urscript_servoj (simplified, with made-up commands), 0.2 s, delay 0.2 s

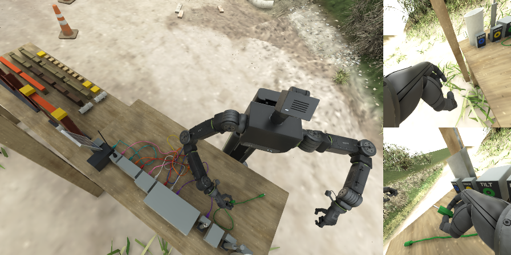R joints 4 43 -28 112 101 -36 13, 408 -69 98, -26 91 -32, 96 27 -1, 2, tips 14 28 90, 16 49 92, 5 38 53, -8 36 47, -18 35 42. L joints 107 105 -115 129 80 -47 26, 388 350 173, -2 -26 -97, -100 9 0, 15, tips 14 -20 90, 14 -59 91, 5 -36 62, -8 -34 55, -18 -33 50. Torso joints 752. Base. Camera 664 -350 1182, -53 -5 -85, -24 97 9
right: servoj([0.0649, 0.7558, -0.4890, 1.9470, 1.7657, -0.6342, 0.2235])
right: rq_move(247)
right: set_thumb([0.014, 0.028, 0.090])
right: set_index([0.016, 0.049, 0.092])
right: set_middle([0.005, 0.038, 0.053])
right: set_ring([-0.008, 0.036, 0.047])
right: set_little([-0.018, 0.035, 0.042])
left: servoj([1.8657, 1.8390, -2.0020, 2.2562, 1.4026, -0.8151, 0.4467])
left: rq_move(206)
left: set_thumb([0.014, -0.020, 0.090])
left: set_index([0.014, -0.059, 0.091])
left: set_middle([0.005, -0.036, 0.062])
left: set_ring([-0.008, -0.034, 0.055])
left: set_little([-0.018, -0.033, 0.050])
set_torso([0.752])
set_base([0.000, 0.000, 0.0000])

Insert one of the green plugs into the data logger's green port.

right: servoj([-0.0482, 0.7352, -0.4752, 2.1552, 0.8746, -0.5878, 0.9171])
right: rq_move(255)
right: set_thumb([0.018, 0.050, 0.076])
right: set_index([0.020, 0.026, 0.073])
left: set_thumb([0.014, -0.019, 0.090])
left: set_ring([-0.008, -0.034, 0.054])
set_base([0.000, 0.000, -0.0004])
